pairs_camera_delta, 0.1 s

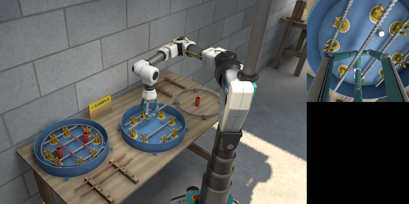R -28 93 1617, -4 82 57, 74 40 -53, 0, tips 0 -4 200, 4 4 199, -4 4 199. Base. Camera 1073, 4 -82 -57

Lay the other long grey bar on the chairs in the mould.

position x=+1 y=+5 z=+7 rotation rx=+0.3 ry=+0.1 rz=-0.1 grip=+14 thumb thumb_x=+0 thumb_y=+15 thumb_z=-6 index index_x=-17 index_y=-11 index_z=-8 middle middle_x=+17 middle_y=-11 middle_z=-8 | base forward=+0 left=+0 turn_left=+0.0
